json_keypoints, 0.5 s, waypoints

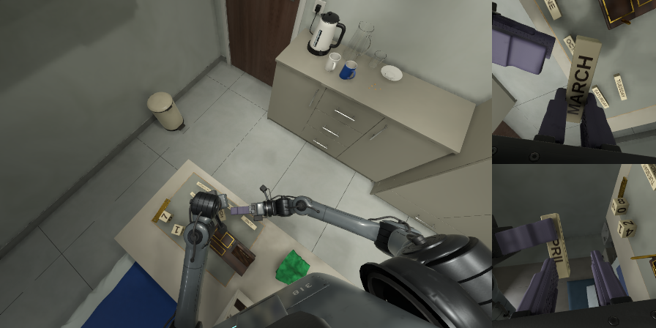R 306 -12 233, 34 94 -7, 6 -10 -99, 42. L 358 31 262, 15 -11 -98, 17 98 -8, 21. Base. Camera 211 -23 988, 33 -15 -93, -41 -91 0
{"right": {"points": [264.5, -124.8, 241.3, 303.9, -9.4, 263.5, 307.7, -15.5, 202.1]}, "left": {"points": [339.7, 44.3, 379.5, 361.1, 51.4, 259.9, 354.2, 11.1, 263.3]}, "base": [0.0, 0.0, 0.000]}

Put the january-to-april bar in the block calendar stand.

{"right": {"points": [264.4, -124.9, 241.4, 303.8, -9.6, 263.5, 307.5, -15.6, 202.1]}, "left": {"points": [343.4, 41.1, 355.2, 363.8, 42.8, 236.0, 359.0, 12.2, 238.8]}}
